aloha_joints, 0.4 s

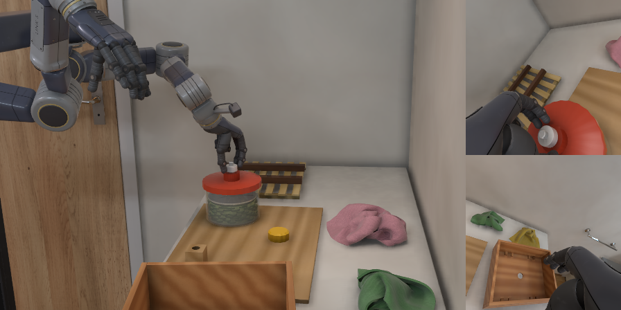R joints -32 89 26 76 -45 -115 -15, 564 -111 444, 0 0 -100, 100 0 0, 96, tips 15 -12 123, 21 106 124, 4 106 125, -13 107 122, -28 104 102. L joints 57 88 -98 96 56 -103 123, 474 379 153, 0 -1 -100, -8 -100 1, 40, tips 15 -19 124, 24 -74 126, 6 -74 125, -10 -40 66, -21 -39 59. Torso joints 589. Base. Camera 1324 -930 639, -52 81 -28, 85 53 -3
[0.988, 1.529, -1.705, 1.671, 0.980, -1.803, 2.150, 0.42, 0.015, -0.019, 0.124, 0.024, -0.074, 0.126, 0.006, -0.074, 0.125, -0.010, -0.040, 0.066, -0.021, -0.039, 0.059, -0.553, 1.557, 0.458, 1.331, -0.778, -2.015, -0.264, 1.00, 0.015, -0.012, 0.123, 0.021, 0.106, 0.124, 0.004, 0.106, 0.125, -0.013, 0.107, 0.122, -0.028, 0.104, 0.102, 0.589, 0.000, 0.000, 0.000]

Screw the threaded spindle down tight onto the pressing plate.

[0.747, 1.703, -1.940, 1.266, 1.560, -1.853, 2.725, 0.41, 0.015, -0.019, 0.124, 0.024, -0.075, 0.126, 0.006, -0.074, 0.125, -0.010, -0.041, 0.066, -0.021, -0.039, 0.060, -0.555, 1.552, 0.457, 1.338, -0.778, -2.016, -0.265, 1.00, 0.015, -0.012, 0.123, 0.021, 0.106, 0.124, 0.004, 0.106, 0.125, -0.013, 0.107, 0.122, -0.028, 0.104, 0.102, 0.592, 0.000, 0.000, 0.000]
